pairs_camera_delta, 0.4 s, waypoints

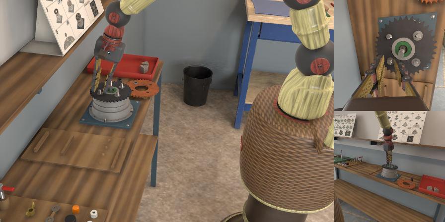R -236 -90 1349, -29 79 54, 95 32 5, 25. Base. Camera 800, 6 -84 -54

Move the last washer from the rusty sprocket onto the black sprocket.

position x=+8 y=-42 z=-11 rotation rx=-0.2 ry=+0.2 rz=+0.0 grip=+11 | base forward=+0 left=+0 turn_left=+0.0
